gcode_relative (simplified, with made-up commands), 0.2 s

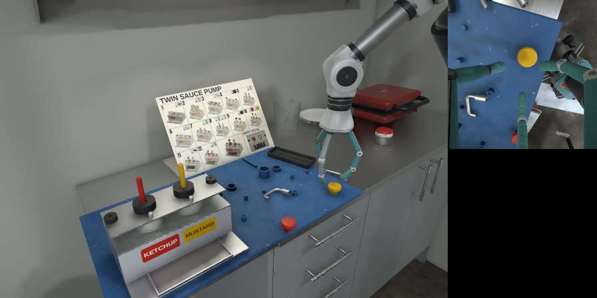R 88 -511 79, 1 0 -100, -28 96 0, 59, tips 0 -36 200, 31 18 199, -31 18 199. Base. Camera 381 203 525, 1 -90 -43, -100 2 -6

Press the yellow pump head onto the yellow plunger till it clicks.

G91 G1 X-12.5 Y-4.6 Z-10.6 A0.0 B0.0 C0.0 S59.2
